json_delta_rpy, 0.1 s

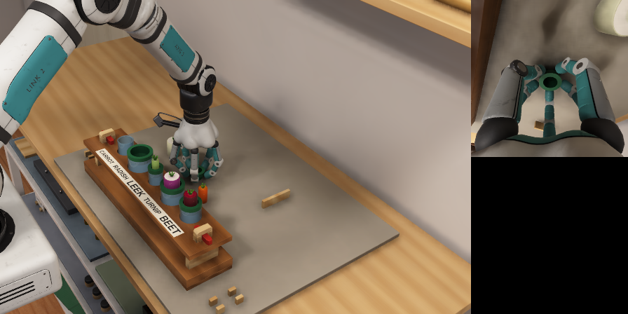R 610 220 886, 0 0 -100, 95 -33 0, 39, tips 0 -25 147, 29 -9 146, 17 23 147, -17 23 147, -27 -9 147. Base. Camera 9 -740 1729, 49 65 -58, 82 -58 4

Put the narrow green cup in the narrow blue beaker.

{"arm": {"grip": 0.19, "thumb": {"thumb_x": 0.0, "thumb_y": 1.7, "thumb_z": 0.0}, "index": {"index_x": -1.0, "index_y": 0.4, "index_z": 0.0}, "middle": {"middle_x": -0.7, "middle_y": -1.0, "middle_z": 0.0}, "ring": {"ring_x": 0.8, "ring_y": -1.1, "ring_z": 0.0}, "little": {"little_x": 1.3, "little_y": 1.1, "little_z": 0.0}}}
